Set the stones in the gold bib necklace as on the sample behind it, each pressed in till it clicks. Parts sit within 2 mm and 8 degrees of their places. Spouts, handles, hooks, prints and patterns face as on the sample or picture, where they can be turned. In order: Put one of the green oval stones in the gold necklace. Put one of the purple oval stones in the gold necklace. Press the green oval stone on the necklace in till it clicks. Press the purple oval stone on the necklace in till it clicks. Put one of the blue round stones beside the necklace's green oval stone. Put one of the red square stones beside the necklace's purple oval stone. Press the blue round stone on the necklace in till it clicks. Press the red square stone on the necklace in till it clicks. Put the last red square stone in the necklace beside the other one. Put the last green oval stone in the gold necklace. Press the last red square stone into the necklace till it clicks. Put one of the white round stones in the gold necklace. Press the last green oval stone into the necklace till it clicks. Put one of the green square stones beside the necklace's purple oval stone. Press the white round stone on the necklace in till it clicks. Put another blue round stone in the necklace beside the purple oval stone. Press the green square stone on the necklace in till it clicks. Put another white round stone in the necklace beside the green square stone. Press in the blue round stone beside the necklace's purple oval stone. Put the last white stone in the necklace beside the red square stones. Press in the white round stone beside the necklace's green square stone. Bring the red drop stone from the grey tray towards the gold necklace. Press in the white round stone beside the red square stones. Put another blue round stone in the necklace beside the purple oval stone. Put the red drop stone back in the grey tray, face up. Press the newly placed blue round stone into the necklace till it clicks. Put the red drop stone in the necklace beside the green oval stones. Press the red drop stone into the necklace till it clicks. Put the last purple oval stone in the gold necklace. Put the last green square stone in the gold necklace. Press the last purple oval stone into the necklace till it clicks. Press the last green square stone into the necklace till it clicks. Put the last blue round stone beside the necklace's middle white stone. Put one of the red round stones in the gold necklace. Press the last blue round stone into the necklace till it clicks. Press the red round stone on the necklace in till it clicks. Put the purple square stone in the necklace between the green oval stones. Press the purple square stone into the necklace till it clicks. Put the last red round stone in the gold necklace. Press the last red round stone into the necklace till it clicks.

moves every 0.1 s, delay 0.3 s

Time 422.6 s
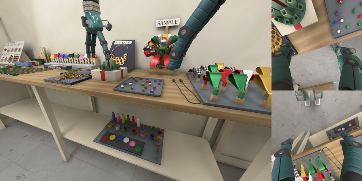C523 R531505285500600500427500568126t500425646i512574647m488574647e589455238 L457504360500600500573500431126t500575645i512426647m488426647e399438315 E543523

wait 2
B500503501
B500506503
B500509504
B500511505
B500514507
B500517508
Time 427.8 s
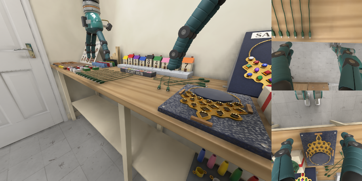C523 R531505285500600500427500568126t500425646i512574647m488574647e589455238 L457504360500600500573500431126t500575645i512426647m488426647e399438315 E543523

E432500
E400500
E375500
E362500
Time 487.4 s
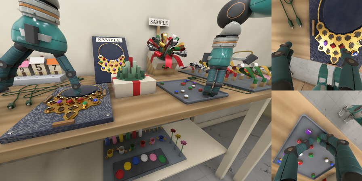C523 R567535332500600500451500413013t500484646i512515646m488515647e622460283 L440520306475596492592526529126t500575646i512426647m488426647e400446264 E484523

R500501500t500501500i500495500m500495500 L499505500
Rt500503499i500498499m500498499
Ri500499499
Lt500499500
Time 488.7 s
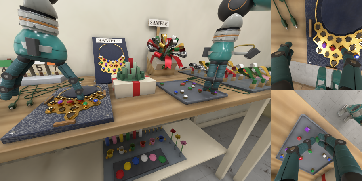C523 R564530331500600500449500414005t500488646i512510647m488511647e621459285 L440526307480598496593520530126t500576644i512426647m488426647e397450263 E484523

R449498488500508500500 L495474495t500497502
R449499486500509500500 L486472491t500499501
R449500486500509500500e463509525 L475480486t500501500
R448501487500509500500e459508524 L463490482t500501499
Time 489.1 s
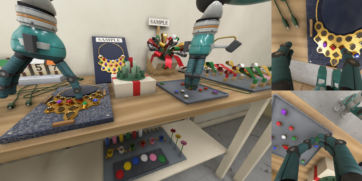C523 R547527327500600500442500419005t500488646i512510647m488511647e611463294 L440524306479598494593522529126t500576645i512426647m488426647e397449262 E484523

R448501487500510501500e457508521 L456496478
R449501487500510501500 L454499476
R449500487500510500500 L456500477e473496462
R449500487499509500500 L463501480
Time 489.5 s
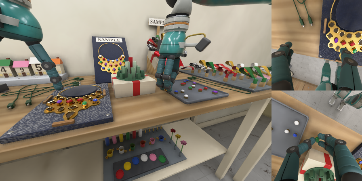C523 R521526320500600500430500428005t500488646i512510647m488511647e595467305 L429514300475597493592526529126t500575646i512426647m488426647e390443254 E484523

R449500487500509501500 L470500485
R449501487500510501500 L479501490
R449501487500509500500 L488501494
R450501487500509500500 L495500497
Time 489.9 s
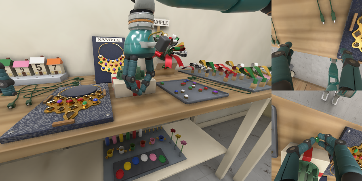C523 R499526314500600500421500439005t500488646i512510647m488511647e574471312 L411513290475597493592526529126t500575645i512426647m488426647e378442239 E484523

R450500487500508501500e450498495
R451500487500508501500e451497492
R453500488500507501500e453498490 L500501500
R460503489500506500500
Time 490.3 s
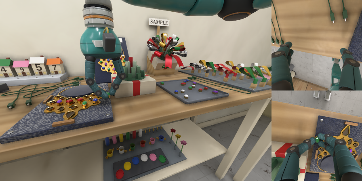C523 R479526309500600500414500449005t500488646i512510647m488511647e551472313 L405514286475597493592526529126t500575645i512426647m488426647e375442233 E484523

R468502492500506500500
R479502495500505501500
R489503497500503501500
R496503499
